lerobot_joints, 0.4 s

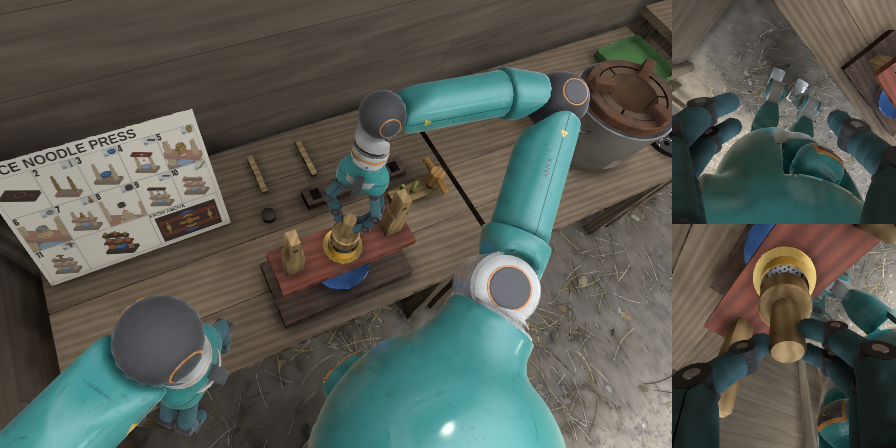R joints 127 98 -83 131 -55 80 35, 352 -212 281, -10 27 -96, -92 -40 -1, 20, tips 0 -18 145, 12 19 146, -12 20 146. L joints 150 77 -72 128 -43 98 21, 291 148 402, 0 1 -100, 39 -92 -1, 71, tips 0 45 146, 12 -43 147, -12 -43 147. Torso joints 387. Base. Camera 156 127 1020, 25 -38 -89, -73 -68 9
{"right_j1.pos": 127.4, "right_j2.pos": 98.3, "right_j3.pos": -82.8, "right_j4.pos": 130.7, "right_j5.pos": -54.6, "right_j6.pos": 79.6, "right_j7.pos": 35.1, "right_grip.pos": 16, "right_thumb_x.pos": 0.0, "right_thumb_y.pos": -18.2, "right_thumb_z.pos": 145.1, "right_index_x.pos": 11.5, "right_index_y.pos": 19.0, "right_index_z.pos": 145.8, "right_middle_x.pos": -11.5, "right_middle_y.pos": 19.7, "right_middle_z.pos": 146.4, "left_j1.pos": 149.6, "left_j2.pos": 77.5, "left_j3.pos": -72.2, "left_j4.pos": 127.7, "left_j5.pos": -42.9, "left_j6.pos": 98.3, "left_j7.pos": 21.1, "left_grip.pos": 56, "left_thumb_x.pos": 0.0, "left_thumb_y.pos": 44.5, "left_thumb_z.pos": 145.6, "left_index_x.pos": 11.5, "left_index_y.pos": -43.3, "left_index_z.pos": 146.7, "left_middle_x.pos": -11.5, "left_middle_y.pos": -43.1, "left_middle_z.pos": 146.7, "t1.pos": 386.8, "forward.pos": 0.0, "left.pos": 0.0, "turn_left.pos": 0.0}

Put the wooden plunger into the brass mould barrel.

{"right_j1.pos": 126.9, "right_j2.pos": 97.0, "right_j3.pos": -83.2, "right_j4.pos": 129.5, "right_j5.pos": -54.4, "right_j6.pos": 80.3, "right_j7.pos": 35.2, "right_grip.pos": 4, "right_thumb_x.pos": 0.0, "right_thumb_y.pos": 0.5, "right_thumb_z.pos": 137.1, "right_index_x.pos": 11.5, "right_index_y.pos": 6.3, "right_index_z.pos": 141.8, "right_middle_x.pos": -11.5, "right_middle_y.pos": 3.9, "right_middle_z.pos": 140.5, "left_j1.pos": 149.5, "left_j2.pos": 77.5, "left_j3.pos": -72.2, "left_j4.pos": 127.7, "left_j5.pos": -42.9, "left_j6.pos": 98.3, "left_j7.pos": 21.0, "left_grip.pos": 56, "left_thumb_x.pos": 0.0, "left_thumb_y.pos": 44.7, "left_thumb_z.pos": 145.6, "left_index_x.pos": 11.5, "left_index_y.pos": -43.4, "left_index_z.pos": 146.6, "left_middle_x.pos": -11.5, "left_middle_y.pos": -43.4, "left_middle_z.pos": 146.7, "t1.pos": 386.8, "forward.pos": -0.2, "left.pos": -0.1, "turn_left.pos": 0.0}
